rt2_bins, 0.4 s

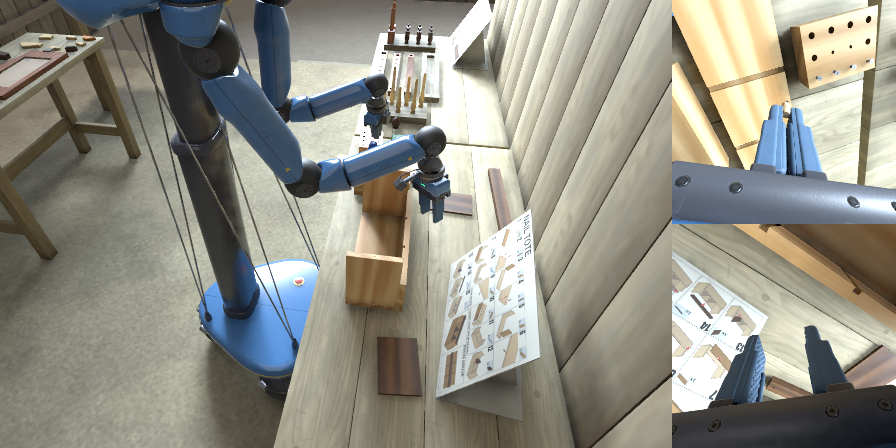R 560 -72 192, 16 -3 -99, -67 73 -13, 40. L 355 363 149, 2 28 -96, 33 90 27, 6. Base. Camera 480 -976 993, -14 70 -69, 98 20 -1

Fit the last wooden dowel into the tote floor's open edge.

0 128 128 128 128 128 128 146 128 128 128 128 128 128 255 114 55 156
